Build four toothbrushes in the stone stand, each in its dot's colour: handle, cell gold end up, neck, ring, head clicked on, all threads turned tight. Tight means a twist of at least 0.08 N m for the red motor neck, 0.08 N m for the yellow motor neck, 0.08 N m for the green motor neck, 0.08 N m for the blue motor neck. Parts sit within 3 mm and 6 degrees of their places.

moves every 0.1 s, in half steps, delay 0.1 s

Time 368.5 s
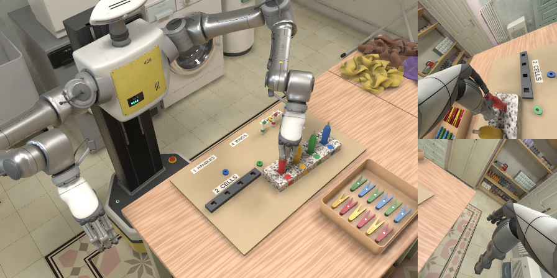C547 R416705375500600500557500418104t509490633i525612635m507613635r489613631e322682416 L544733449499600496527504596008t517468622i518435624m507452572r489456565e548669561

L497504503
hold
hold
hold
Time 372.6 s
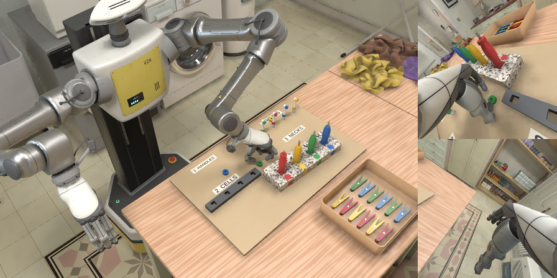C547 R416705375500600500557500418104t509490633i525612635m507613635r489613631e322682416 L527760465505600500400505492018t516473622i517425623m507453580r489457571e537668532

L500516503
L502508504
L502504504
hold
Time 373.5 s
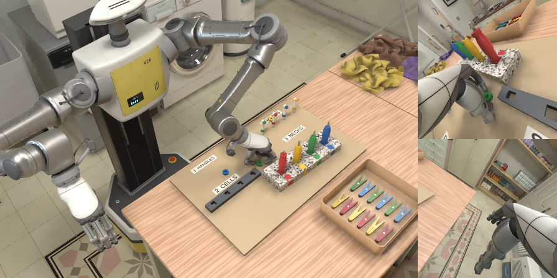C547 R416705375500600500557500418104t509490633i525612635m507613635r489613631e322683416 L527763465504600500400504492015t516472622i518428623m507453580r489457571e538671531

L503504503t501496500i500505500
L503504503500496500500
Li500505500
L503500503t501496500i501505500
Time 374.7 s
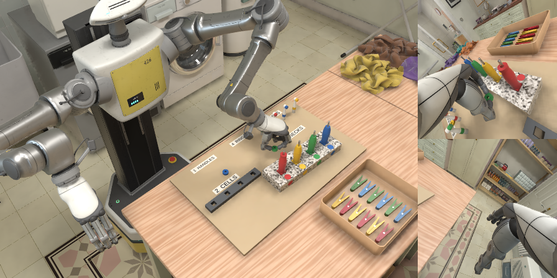C547 R416705375500600500557500418104t509490633i525612635m507613635r489613631e322682416 L542743467504600501401504490008t516469622i519436623m507453576r489456567e539660541

L581420512r500499498
L582424513
L585442513500502500500
L585464513
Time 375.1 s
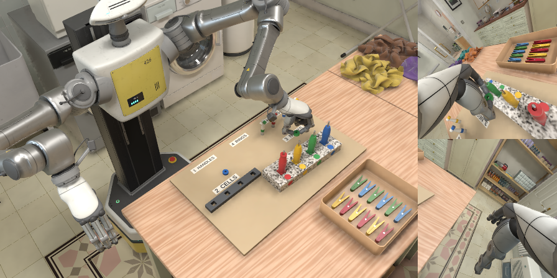C547 R416705375500600500557500418104t509490633i525612635m507613635r489613631e322682416 L559728469504600500401504491008t517469622i519436623m507453573r489455565e540655552

L566488510500502497500
L542502508
L519508505
L505508504
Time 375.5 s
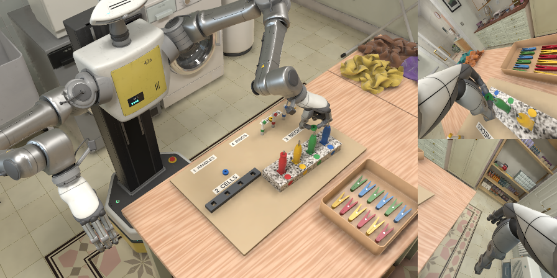C547 R416705374500600500557500418104t509490633i525612635m507613635r489613631e322682416 L572726470505600501400505492008t517469622i519436623m507453573r489455565e542656556

Le499502494
hold
hold
hold
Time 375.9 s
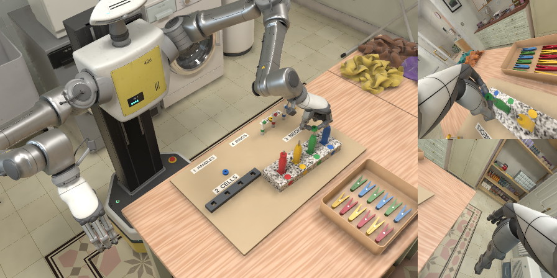C547 R416705375500600500557500418104t509490633i525612635m507613635r489613631e322682416 L572726470505600500400505492008t517469622i519436623m507453573r489455565e542656556

L500500503499500502500
hold
L502502504497500503500
L500504503
L500506503
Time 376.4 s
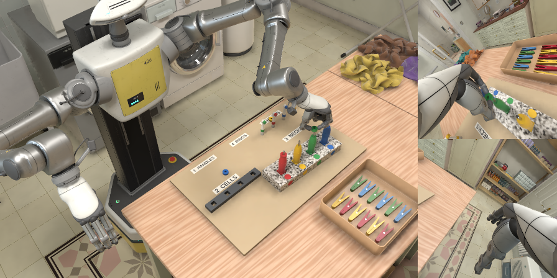C547 R416705374500600500557500418104t509490633i525612635m507613635r489613631e322682416 L572727470504600499400504492008t517469622i519436623m507453573r489455565e542656557

L500508503
L499508504
L499510504
L500512503
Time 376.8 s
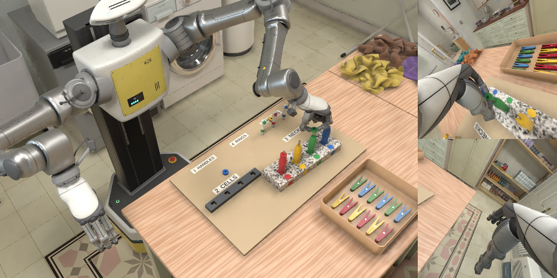C547 R416705375500600500557500418104t509490633i525612635m507613635r489613631e322682416 L572728470504600499400504492008t517469622i519436623m507453573r489455565e543657557

L500510503
L500508503
L500508503
L500508503
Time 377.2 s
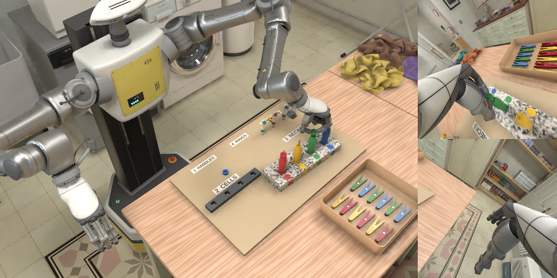C547 R416705374500600500557500418104t509490633i525612635m507613635r489613631e322682416 L572731470504600499400503492008t517469622i519436623m507453573r489455565e543658557

L500508503
L500508503
L500508503
L499508504
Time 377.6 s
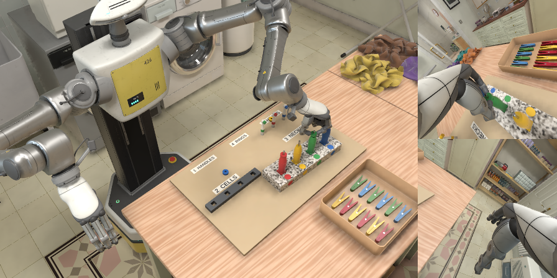C547 R416705374500600500557500418104t509490633i525612635m507613635r489613631e322682416 L572733470504600499400504492008t517469622i519436623m507453573r489455565e544660556

L499506504
hold
hold
hold
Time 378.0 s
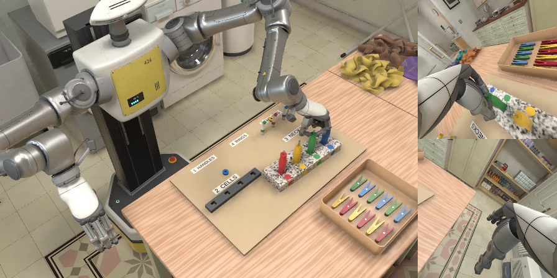C547 R416705375500600500557500418104t509490633i525612635m507613635r489613631e322682416 L572734470504600499400504492008t517469622i519436623m507453573r489455565e544660556

L500498503500502500500t500498500i500501500
Lt500500499i500501500
L500498503500502500500t500501500i500499500e497496495
L500500503500502500500t500501500
L499498502500502500500t500501500i500499499
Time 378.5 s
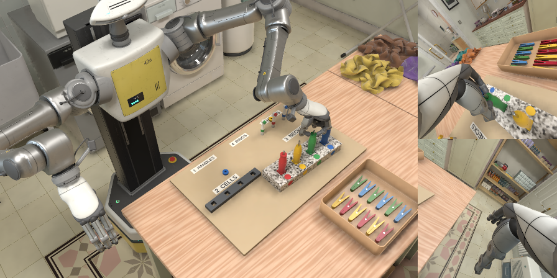C547 R416705375500600500557500418104t509490633i525612635m507613635r489613631e322683416 L572734470504600499400504493009t516470622i518435624m507453573r489455565e544660556

L497498503500502500500t500502500i500499500
L499496504500502500500t499505500i499495500
L500494503500502500500i499492500m500500503r500501503
L500480503i499493500m500500505r500501505
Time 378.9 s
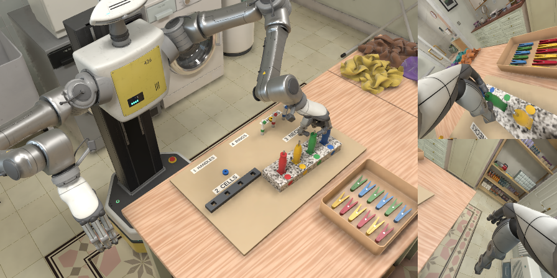C547 R416705374500600500557500418104t509490633i525612635m507613635r489613631e322683416 L572734470504600500400504495014t516473622i518431623m507453573r489455565e543659556

L496468502498502499500t500500501m500500505r500501505
L482456500498508499500t500499500m500500504
L460454496500514500500r500500502
L432474491500522500500t500499500
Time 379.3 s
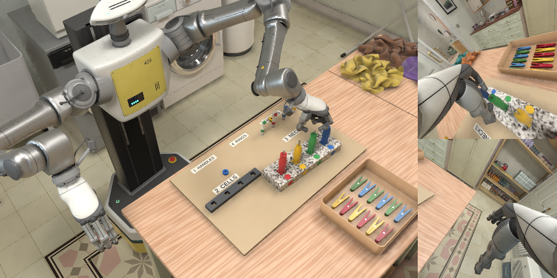C547 R416705374500600500557500418104t509490633i525612635m507613635r489613631e322683416 L570727470504600499400504499018t516474622i517426623m507453579r489457570e543657558

L410502486500528500500e494488492
L399520485500532500500e494494485
L397524484502532501500e495498481
L399530485502532501500e497508475
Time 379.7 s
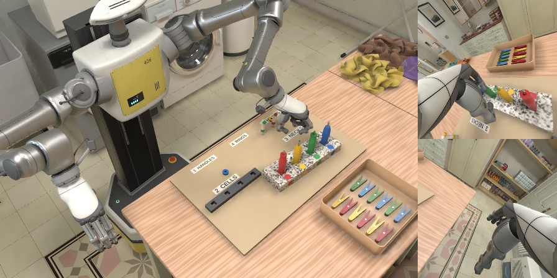C547 R416705374500600500557500418104t509490633i525612635m507613635r489613631e322682416 L551728466505600498402505519017t516473622i517426623m507453580r489456571e541654558

L402538485500532500500e498512470
L403542486499532502500
L403542486499530502500
L405542487502530501500
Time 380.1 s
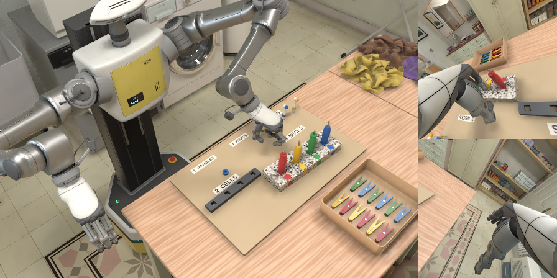C547 R416705374500600500557500418104t509490633i525612635m507613635r489613631e322682416 L530736462505600498409505541017t516473622i517426623m507453580r489456571e541655552

L403542486502532501500e492520452
L403540486499532502500e489522450
L405542487499530502500e489526447
L415544487499526502500e490530448
